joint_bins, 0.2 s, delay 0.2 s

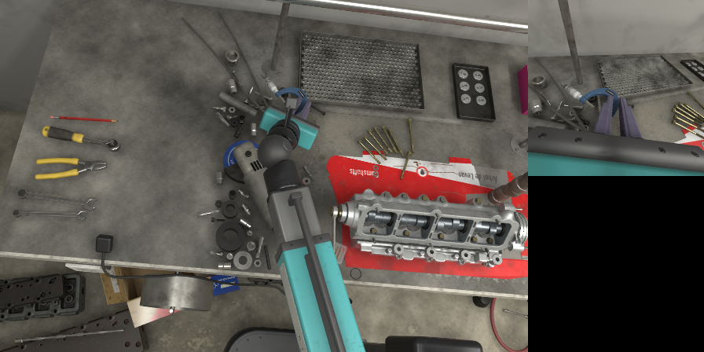R joints 73 85 83 134 45 59, 148 -783 996, -30 -78 -55, -94 35 0, 14. Torso joints 673. Camera 306 -217 1941, -7 -35 -93, -99 -7 10

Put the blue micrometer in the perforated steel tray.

137 128 157 126 132 131 0 128
